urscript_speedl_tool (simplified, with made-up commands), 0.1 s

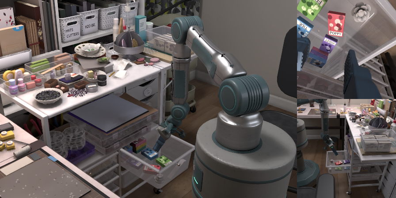R 57 1005 1449, -40 91 10, -34 -5 -94, 63. Camera 1185, 1 45 89, 100 -2 0

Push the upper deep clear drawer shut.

speedl(in_tool([0.160, 0.009, -0.108, 0.05, -0.40, 0.61]), a=5)
rq_move(77)
